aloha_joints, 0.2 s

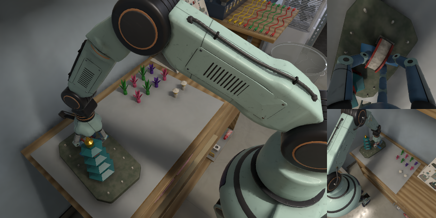R joints -17 55 86 -1 29 115, 562 174 822, 9 4 -99, -12 -99 -5, 30, tips 0 -32 147, 14 12 143, -12 12 143. Torso joints 322. Base. Camera 73 374 1516, 40 -52 -75, -79 -61 0
[-0.292, 0.956, 1.508, -0.025, 0.512, 2.003, 0.21, 0.000, -0.032, 0.147, 0.014, 0.012, 0.143, -0.012, 0.012, 0.143, 0.322, 0.000, 0.000, 0.000]

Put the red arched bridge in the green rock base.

[-0.293, 0.958, 1.506, -0.028, 0.513, 2.006, 0.22, 0.000, -0.034, 0.147, 0.016, 0.013, 0.143, -0.014, 0.013, 0.143, 0.322, 0.000, 0.000, 0.000]
